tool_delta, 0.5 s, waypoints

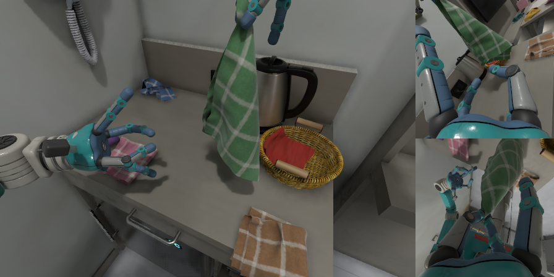R 49 47 291, -40 87 -30, 60 0 -80, 0, tips 0 -4 124, 76 0 122, 0 4 127, -75 0 122. L -108 240 267, 97 1 24, 24 -1 -97, 24, tips 0 19 123, 96 0 109, 0 -19 123, -93 0 112. Base. Head 13 41. Camera 532, 0 66 75, 100 0 0

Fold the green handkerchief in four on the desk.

R495501500496515498500t500521486i500500500m500466477r500500500 L500500500t500501500i500500500m500500500r497500497 B500500500 E501500
